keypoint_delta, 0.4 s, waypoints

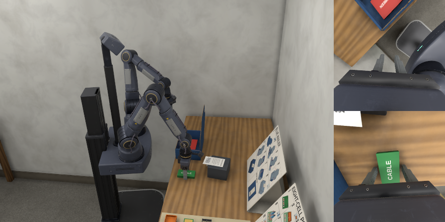R 51 1113 1385, 0 100 0, -20 0 -98, 70. L -39 946 1817, 9 100 0, -85 7 -53, 30. Base. Camera 1127, -3 45 89, 100 6 0

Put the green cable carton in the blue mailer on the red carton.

R500500500499500496501500504 B500500500
